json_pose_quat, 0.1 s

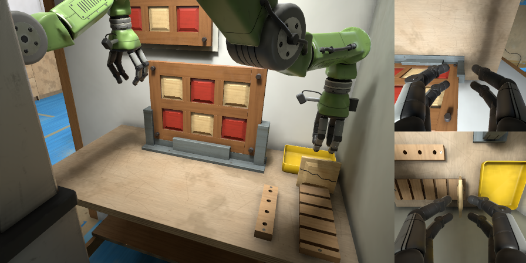R 479 -449 158, 0 0 -100, 100 2 0, 28, tips 19 -22 147, 18 21 147, -18 22 147, -18 -22 146. L 456 142 296, 12 0 -99, 1 100 1, 40, tips 18 28 147, 18 -28 147, -18 -28 147, -18 28 147. Base. Camera -221 -331 470, 86 31 -41, 34 -94 1
{"right": {"position": [0.479, -0.449, 0.158], "rotation": [0.000, -0.700, -0.714, -0.001], "gripper": 0.028, "thumb": [0.019, -0.022, 0.147], "index": [0.018, 0.021, 0.147], "middle": [-0.018, 0.022, 0.147], "ring": [-0.018, -0.022, 0.146]}, "left": {"position": [0.456, 0.142, 0.296], "rotation": [0.062, 0.004, 0.998, 0.002], "gripper": 0.040, "thumb": [0.018, 0.028, 0.147], "index": [0.018, -0.028, 0.147], "middle": [-0.018, -0.028, 0.147], "ring": [-0.018, 0.028, 0.147]}, "base": [0.000, 0.000, 0.000]}

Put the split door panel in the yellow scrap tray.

{"right": {"position": [0.479, -0.450, 0.142], "rotation": [-0.001, -0.708, -0.706, -0.001], "index": [0.018, 0.022, 0.147], "ring": [-0.018, -0.022, 0.147]}, "left": {"position": [0.457, 0.142, 0.296], "index": [0.018, -0.028, 0.146], "middle": [-0.018, -0.029, 0.147]}}
